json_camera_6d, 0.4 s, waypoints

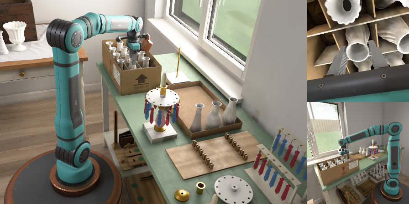R -122 -244 1839, -6 83 55, -36 -53 77, 42. Base. Camera 962, 6 -83 -55
{"arm": {"position": [-0.122, -0.244, 1.839], "rotation": [-0.931, 0.154, -0.332, -0.361, -0.533, 0.765], "gripper": 0.042}, "base": [0.000, 0.000, 0.000]}

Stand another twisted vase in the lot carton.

{"arm": {"position": [-0.122, -0.244, 1.839], "rotation": [-0.931, 0.153, -0.332, -0.361, -0.531, 0.766], "gripper": 0.053}, "base": [0.000, 0.000, 0.000]}
